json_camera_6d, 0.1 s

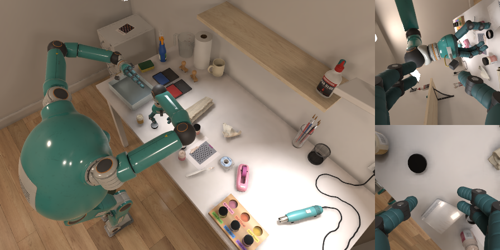R -140 -23 1465, -3 57 82, 99 -12 11, 57, tips 0 -38 145, 12 36 146, -12 36 147. L -256 -226 1418, 63 65 -43, 24 36 90, 59, tips 0 39 145, 12 -38 147, -12 -38 146. Base. Camera 1305, 3 -57 -82
{"right": {"position": [-0.140, -0.023, 1.465], "rotation": [-0.160, -0.813, 0.560, 0.987, -0.116, 0.114], "gripper": 0.057, "thumb": [0.000, -0.038, 0.145], "index": [0.012, 0.036, 0.146], "middle": [-0.012, 0.036, 0.147]}, "left": {"position": [-0.256, -0.226, 1.418], "rotation": [-0.739, 0.670, -0.071, 0.239, 0.360, 0.902], "gripper": 0.059, "thumb": [0.000, 0.039, 0.145], "index": [0.012, -0.038, 0.147], "middle": [-0.012, -0.038, 0.146]}, "base": [0.000, 0.000, 0.000]}

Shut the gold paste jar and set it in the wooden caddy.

{"right": {"position": [-0.140, -0.022, 1.465], "rotation": [-0.160, -0.813, 0.560, 0.987, -0.116, 0.115], "gripper": 0.058, "thumb": [0.000, -0.038, 0.145], "index": [0.012, 0.037, 0.146], "middle": [-0.012, 0.037, 0.147]}, "left": {"position": [-0.255, -0.225, 1.417], "rotation": [-0.739, 0.670, -0.071, 0.239, 0.360, 0.902], "gripper": 0.060, "thumb": [0.000, 0.039, 0.145], "index": [0.012, -0.038, 0.147], "middle": [-0.012, -0.038, 0.146]}, "base": [-0.006, 0.024, -0.001]}
